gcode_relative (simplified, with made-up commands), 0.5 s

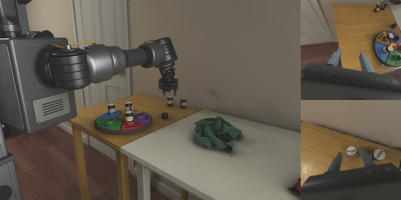R 819 -187 908, 61 22 -76, 34 -94 1, 55. L 529 253 1026, 53 -37 -77, -57 -82 0, 55. Camera -319 -765 1237, 81 51 -28, 53 -85 -2

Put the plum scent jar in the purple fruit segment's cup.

T1 G91 G1 X13.1 Y4.2 Z-39.9 A0.0 B0.1 C-0.5 S54.6
